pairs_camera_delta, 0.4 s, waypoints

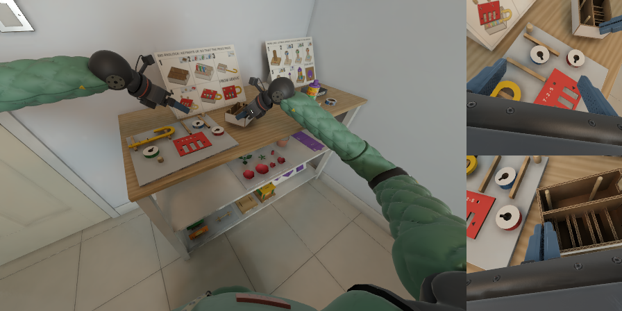R 26 -170 679, -65 23 72, 49 -60 63, 3. L -215 -186 577, 42 12 90, 80 41 -44, 110. Base. Camera 412, 0 -72 -69

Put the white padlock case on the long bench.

R: position x=+0 y=+5 z=+6 rotation rx=-0.1 ry=+0.4 rz=-0.4 grip=-3 | L: position x=+0 y=+0 z=+0 rotation rx=+0.0 ry=-0.1 rz=+0.1 | base forward=+0 left=+0 turn_left=+0.0
